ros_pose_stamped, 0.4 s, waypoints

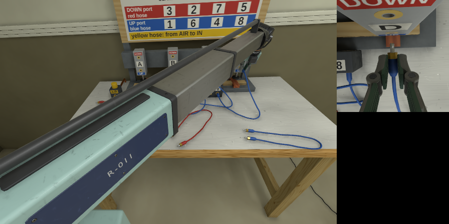R 897 -628 173, 43 -1 -90, -1 -100 0, 13. Base. Camera 27 -236 563, 78 4 -62, 2 -100 -5
pose: {position: {x: 0.8968, y: -0.6284, z: 0.1730}, orientation: {x: 0.976, y: -0.006, z: 0.218, w: 0.002}}
gripper: {position: 0.0134}
base: {forward: 0.0000, left: 0.0000, turn_left: 0.000}

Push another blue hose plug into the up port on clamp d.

pose: {position: {x: 0.9130, y: -0.6292, z: 0.1731}, orientation: {x: 0.976, y: -0.005, z: 0.218, w: 0.001}}
gripper: {position: 0.0002}
base: {forward: 0.0000, left: 0.0001, turn_left: 0.000}
